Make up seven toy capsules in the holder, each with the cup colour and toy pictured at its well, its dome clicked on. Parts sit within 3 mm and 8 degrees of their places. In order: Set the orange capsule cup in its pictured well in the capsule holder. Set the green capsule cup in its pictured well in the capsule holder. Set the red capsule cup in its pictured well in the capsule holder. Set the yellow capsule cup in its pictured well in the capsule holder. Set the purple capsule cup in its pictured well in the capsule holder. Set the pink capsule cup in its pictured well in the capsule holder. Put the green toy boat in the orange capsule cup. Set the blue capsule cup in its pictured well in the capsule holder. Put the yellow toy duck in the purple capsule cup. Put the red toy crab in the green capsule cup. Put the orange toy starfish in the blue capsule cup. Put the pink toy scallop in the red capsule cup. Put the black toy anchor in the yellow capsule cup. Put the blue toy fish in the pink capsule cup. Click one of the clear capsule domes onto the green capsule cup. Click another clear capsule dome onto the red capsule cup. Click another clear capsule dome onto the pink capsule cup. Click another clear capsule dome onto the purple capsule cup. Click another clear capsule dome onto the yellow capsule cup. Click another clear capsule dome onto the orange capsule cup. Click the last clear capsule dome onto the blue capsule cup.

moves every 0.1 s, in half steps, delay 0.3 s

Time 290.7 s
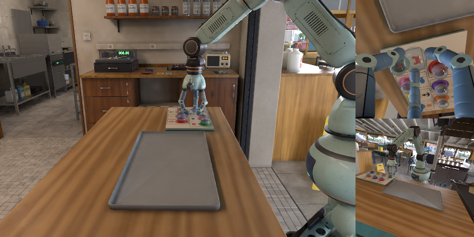C517 R514572518499600499428500570035t500474647i522513647m478513646e580462487

R522500618
R522500616
R522500616
R520502616
R520510612
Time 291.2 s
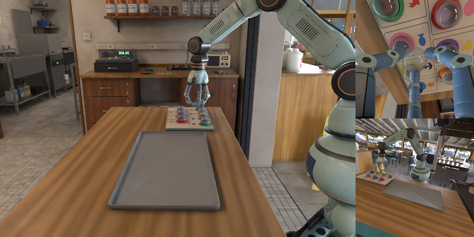C517 R520572547500600499428500570035t500474647i523513647m478513646e580468500

R520518600
R513524568
R507528536
R500520512
R500510502
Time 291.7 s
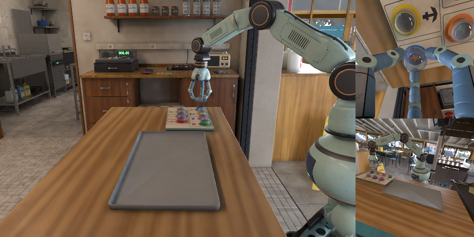C517 R526575579500600499428501570035t500474647i522513647m478513646e580485518

R500504498502500500500
hold
Ri492497497m506495498
hold
R500502500
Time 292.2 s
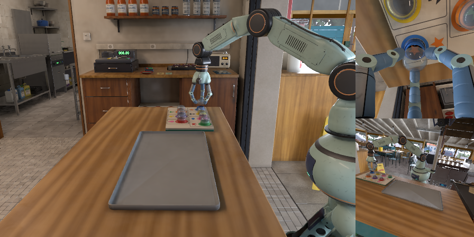C517 R526579582500600500428500570035t500474647i523513647m478513646e580487519

R500514502
R500526502
R500522502
R500512500
R502506498i494495498m508497498
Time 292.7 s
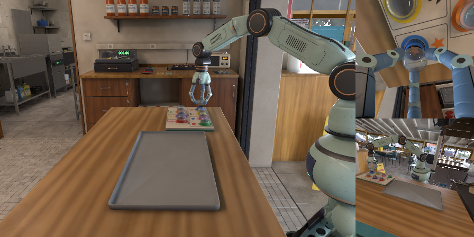C517 R526581582500600500428500570036t500474647i522514646m477512647e580489520

R500506498
R500506500
hold
hold
hold
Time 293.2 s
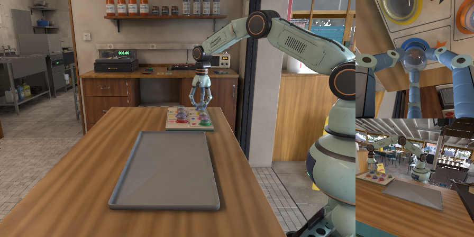C517 R526583582500600500428500570035t500475646i522514646m477513647e579489520

R500500500
R500494500
R500486500
R500478500
R500482500
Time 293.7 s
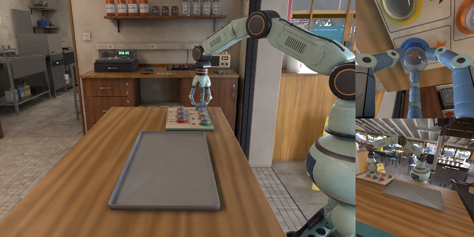C517 R526583582500600500428500570036t500475646i522514647m477513647e579489520

hold
R500500500
hold
R500502500
R500510500
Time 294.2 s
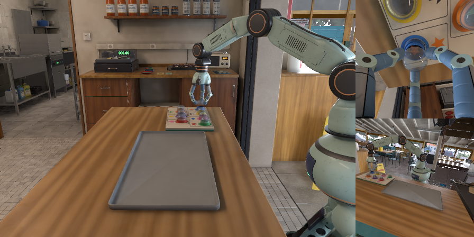C517 R526580582500600500428500570036t500475646i523513647m478513647e580488520

R500520500
R500518500
R500510500i492496497m507495497
R500508498
hold
R500506500
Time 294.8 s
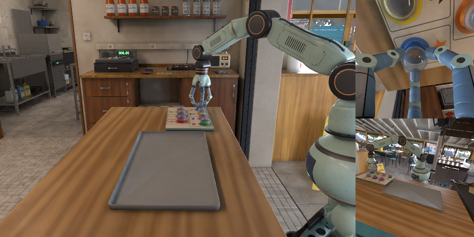C517 R526583582500600500428500570036t500475646i523513647m478513647e579489520

hold
hold
hold
R500500500
R500494500
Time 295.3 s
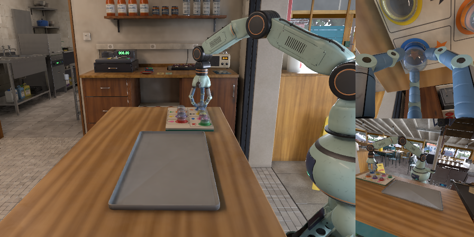C517 R526583582499600500428500570035t500475646i522513646m477513647e579489520

R500486500
R500478500
R500482500i494495498
hold
R500500500
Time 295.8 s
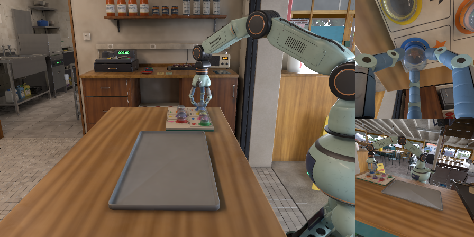C517 R526581582500600500428500570035t500475647i522514646m477513647e580488520

hold
R500502500
R500512500
R500520500
R500518500
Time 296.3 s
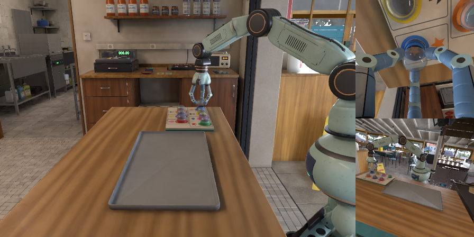C517 R526580582500600500428500570036t500475647i523513647m478513647e580488520

R500510500
R500506500
R500506500
R500506500
hold
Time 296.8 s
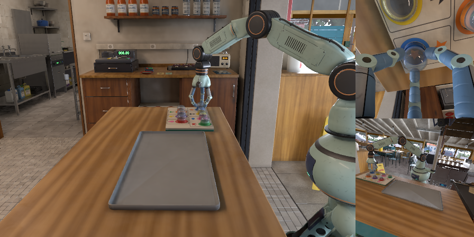C517 R526583582500600500428500570035t500475647i523513647m478513647e579489520

hold
R500500500
R500496500
R500486500
R500478500
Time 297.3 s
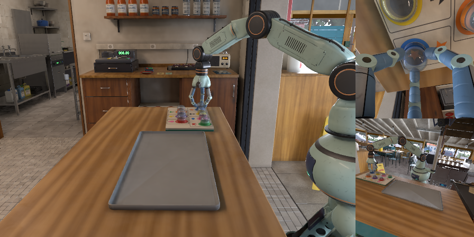C517 R526583582499600500428500570035t500475647i522513647m478513647e579489520

R500482500
hold
hold
hold
R500512500
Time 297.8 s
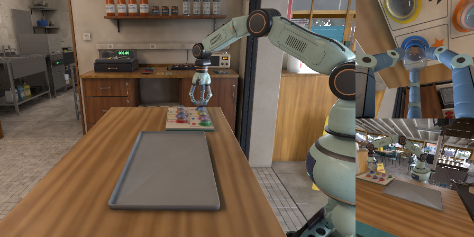C517 R526580582500600500428500570036t500475647i523513647m478513647e580488520

R500520500
R500518500
R500510500
R500508500
R500506500i492496497m508496497
R500504500
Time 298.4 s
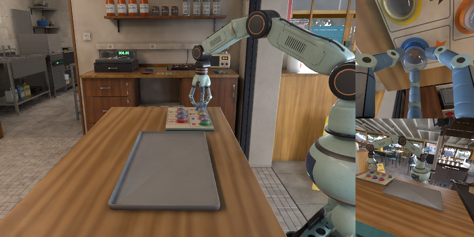C517 R526583582500600500428500570036t500475647i523513647m478513647e579489520

hold
hold
R500508500t500507498i491495497m509495496
R500514500t500511496i485492494m514491493
R502516500t500513495i483491492m517490492
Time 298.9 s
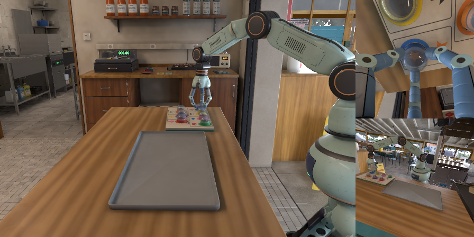C517 R526584582500600500428500570035t500475647i523513647m478513647e579489520

R500516500
R500514500
Rt500509497i488493495m512493495
R500506500t500503499i496498499m504497499
R500498500t500499500i501500500m499500500
R500498500t500497500i503501500m497501500
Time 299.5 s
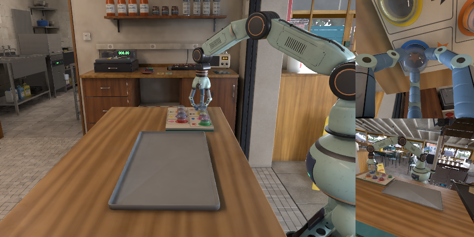C517 R526585582499600500428499570034t500475646i522513646m478513646e579490520

Rt500495500i504502500m496502500
Rt500493500i506503500m494503500
R500498500i504503500
Rt500497500i502501500m497502500
hold
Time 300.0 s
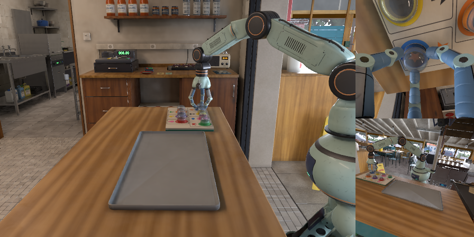C517 R526584582500600500428500570044t500470646i526515646m474515647e579490520

hold
R500482500
R502458500t500494500i506503500m495503500
R504426498t500483500i515509500m485508500
R506398492m486508500
R520388478
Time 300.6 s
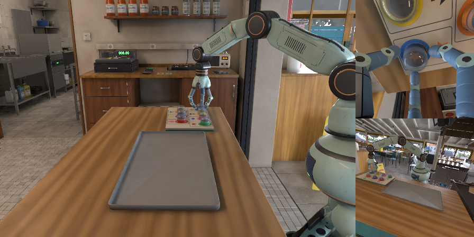C517 R526582582500600500428500570050t500467646i529516646m471517647e580487519

R535396459
R557428435
R572464417
R582486406
R584496404
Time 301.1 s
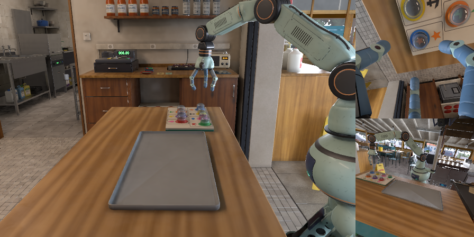C517 R532555576499600501428499570083t500450646i543525646m457525647e588468509

R584502404
R584502404
R580502408
R576502413
R557502433
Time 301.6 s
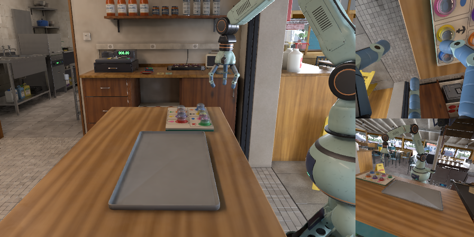C517 R554553551499600501428499570084t500450646i543525646m457525647e605448488

R537500457
R516502482
R504500496
R500502500500500498500
hold
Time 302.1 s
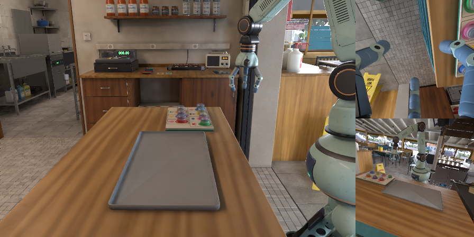C517 R570553533499600501428499570084t500450646i543525646m457525647e615441475

R500500500
hold
hold
hold
hold
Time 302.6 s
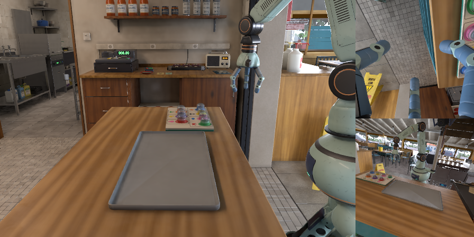C517 R570553533500600501428500570084t500450646i543525646m457525647e614441475

hold
hold
hold
hold
hold
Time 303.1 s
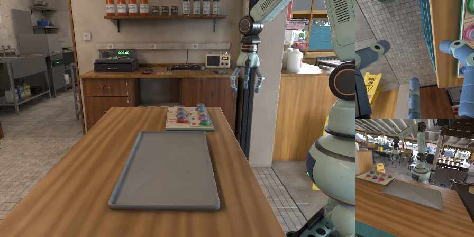C517 R570553533500600501428500570084t500450646i543525646m457525647e614441475

done
